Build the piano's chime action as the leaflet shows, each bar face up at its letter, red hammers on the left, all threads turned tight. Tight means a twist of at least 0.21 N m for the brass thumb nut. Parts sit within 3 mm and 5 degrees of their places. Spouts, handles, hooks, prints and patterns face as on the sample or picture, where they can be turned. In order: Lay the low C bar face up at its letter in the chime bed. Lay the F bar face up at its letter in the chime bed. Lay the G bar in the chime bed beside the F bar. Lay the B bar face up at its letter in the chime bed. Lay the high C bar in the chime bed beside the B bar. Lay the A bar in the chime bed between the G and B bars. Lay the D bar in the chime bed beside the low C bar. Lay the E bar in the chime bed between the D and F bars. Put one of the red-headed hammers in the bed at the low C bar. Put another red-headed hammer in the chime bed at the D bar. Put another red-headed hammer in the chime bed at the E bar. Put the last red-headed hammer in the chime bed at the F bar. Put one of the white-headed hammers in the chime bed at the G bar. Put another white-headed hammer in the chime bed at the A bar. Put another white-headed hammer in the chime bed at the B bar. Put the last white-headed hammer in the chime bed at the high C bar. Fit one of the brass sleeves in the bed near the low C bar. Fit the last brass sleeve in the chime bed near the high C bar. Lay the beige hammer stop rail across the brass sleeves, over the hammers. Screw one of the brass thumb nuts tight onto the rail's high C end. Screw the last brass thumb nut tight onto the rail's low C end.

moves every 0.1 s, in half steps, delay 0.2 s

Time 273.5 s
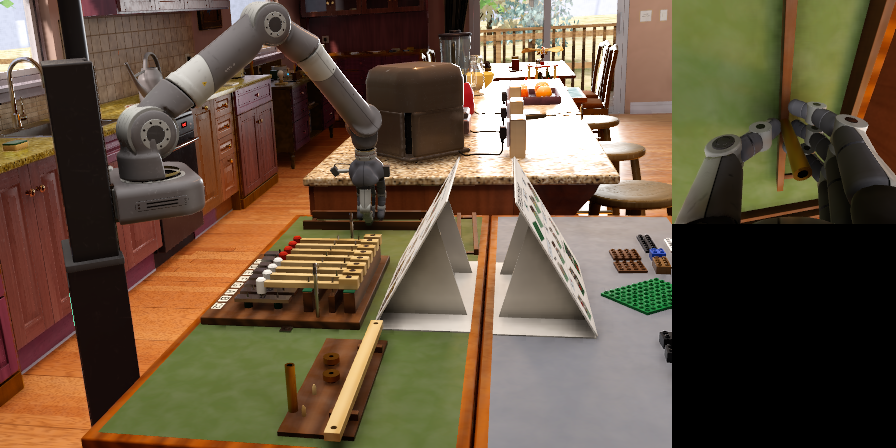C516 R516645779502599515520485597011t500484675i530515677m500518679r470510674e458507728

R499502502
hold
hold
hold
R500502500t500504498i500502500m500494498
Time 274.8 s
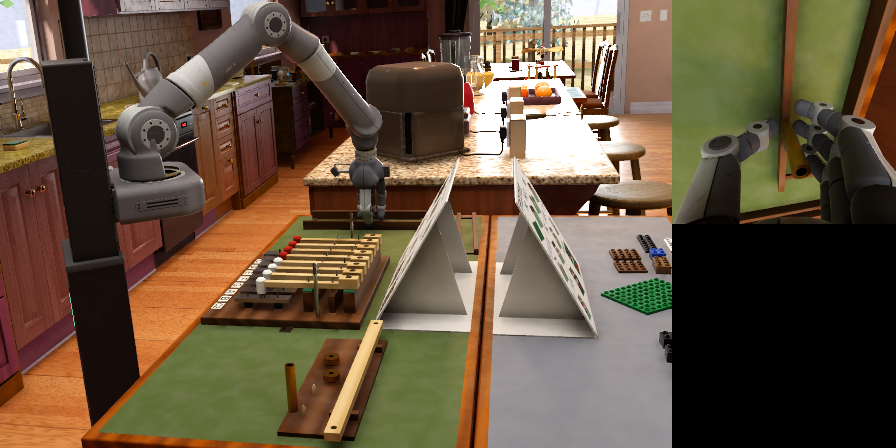C516 R517645779502599515520485597022t500478676i530523677m500523679r470516675e458508728

Rm500499500
Rr500500501
hold
R500498500
hold
R500496500
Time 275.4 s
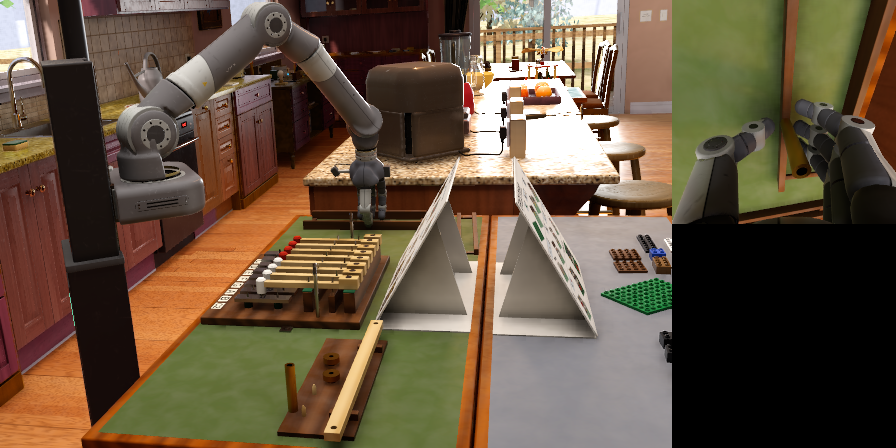C516 R517645779502599515520485597025t500475676i530523678m500523678r470523678e458508728

R500492500
R500484500498500499500
R497474501
R497464501498500499500
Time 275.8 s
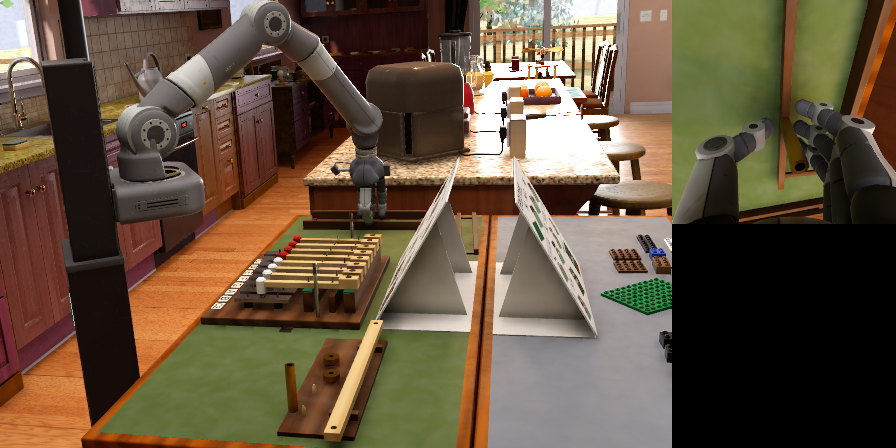C516 R517644779502599514520485597025t500475676i530523678m500523678r470523678e458507728

R500460500497500501500
R499460502497500501500
R498462503
R497470501497500501500
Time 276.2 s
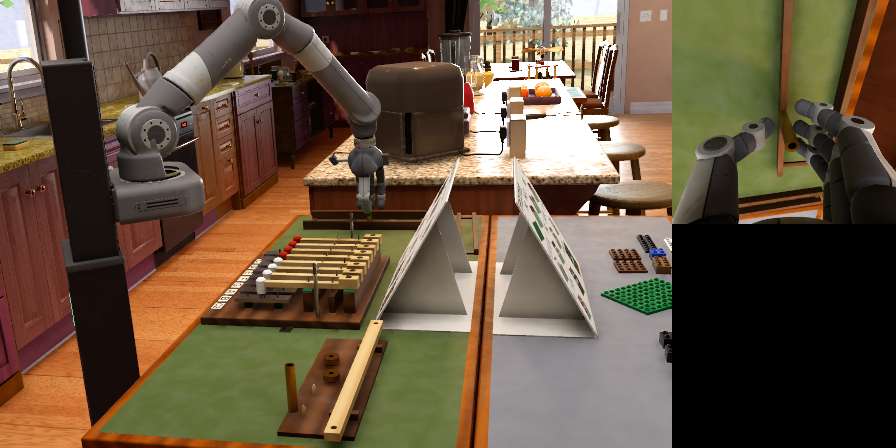C516 R516636780502599513520487597025t500475676i530523678m500523678r470523678e455503727

R500482500
R501492503498500499500
R500496500
hold
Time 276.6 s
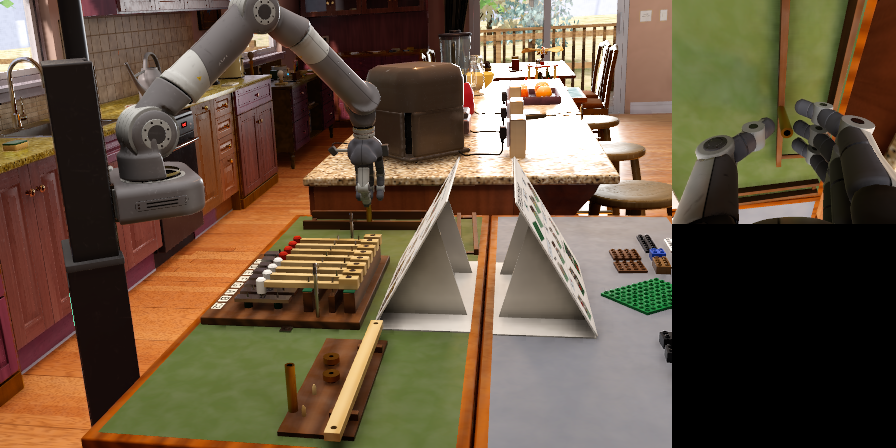C516 R516630780502599512520488597025t500475676i530523678m500523678r470523678e452500727

R501500498
hold
hold
hold
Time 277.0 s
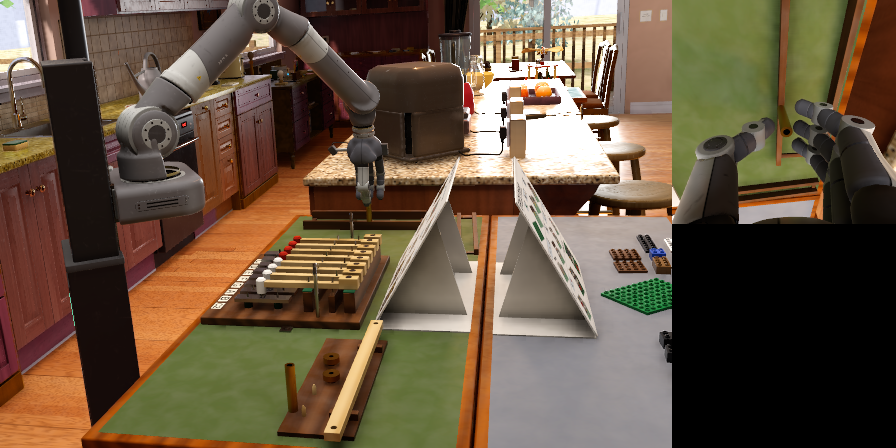C516 R516630780503599511520489597025t500475676i530523678m500523678r470523678e451500727

Rt500505500i500494500m500494500r500495500
hold
Ri500494500m500494500r500495500
Rt500505500i500496500m500495500r500495500
Rt500501500i500499500m500498500r500499500
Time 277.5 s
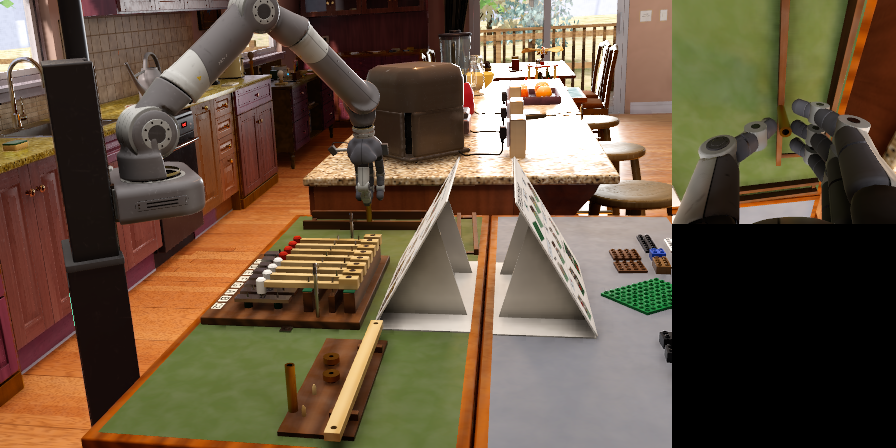C516 R516630780503599511520488597016t500479676i530518678m500518678r470519678e452500727

Rt500504499i500498499m500498499r500499500
Rt500504498m500497498r500500499
Rt500505498i500497499m500495498r500498499
R500496500
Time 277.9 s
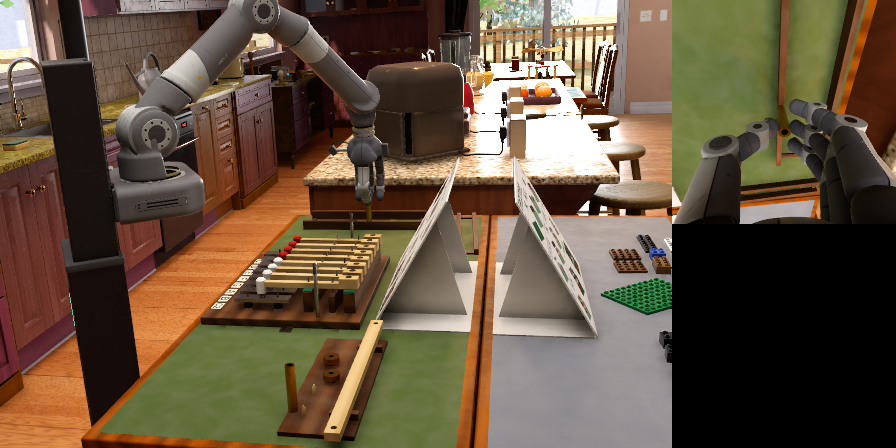C516 R516630780503599511520488597013t500481676i530515678m500517679r470517678e452500727

R500488500
R500478500
R500466500
R500462500
